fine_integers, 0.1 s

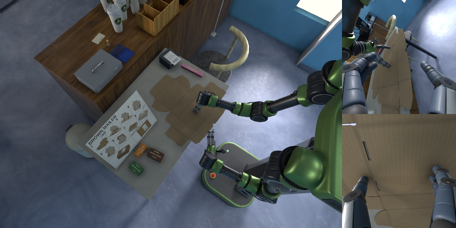R 544 -125 795, 8 0 -100, 4 100 0, 126, tips 0 -77 145, 12 78 145, -12 74 146. L 349 64 861, 34 -88 -33, -50 13 -86, 95, tips 0 57 146, 12 -55 147, -12 -55 147. Base. Camera 389 567 2170, 19 -34 -92, -82 -57 4
54355,-12479,79538,599,30584,25,12610,0,-7679,14471,1151,7788,14504,-1152,7440,14614,34917,6415,86084,9825,-23348,17948,9509,0,5672,14577,1152,-5547,14664,-1152,-5547,14664,0,0,0

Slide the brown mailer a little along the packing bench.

50905,-12559,78697,247,30741,22,12083,0,-7312,14643,1151,7032,14807,-1151,7351,14650,34799,6450,82740,10123,-23385,18013,9569,0,5700,14592,1152,-5537,14677,-1152,-5537,14677,-1,-2,0
